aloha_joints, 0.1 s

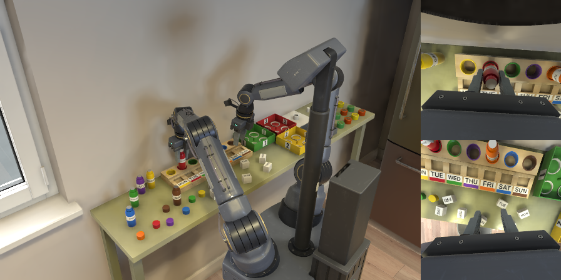R joints 0 8 9 108 -25 60 12, 422 -222 163, 16 2 -99, 12 -99 0, 42. L joints -31 59 -6 58 -17 65 25, 595 -46 87, 16 -2 -99, -15 -99 0, 32. Torso joints 491. Camera -459 908 1053, 58 -62 -53, -74 -67 -2
[-0.546, 1.023, -0.105, 1.016, -0.299, 1.133, 0.441, 0.29, -0.002, 0.140, 0.157, 1.885, -0.433, 1.044, 0.216, 0.38, 0.491]

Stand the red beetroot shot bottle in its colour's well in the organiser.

[-0.541, 1.040, -0.109, 1.032, -0.300, 1.101, 0.454, 0.27, -0.002, 0.144, 0.157, 1.884, -0.435, 1.042, 0.218, 0.38, 0.491]
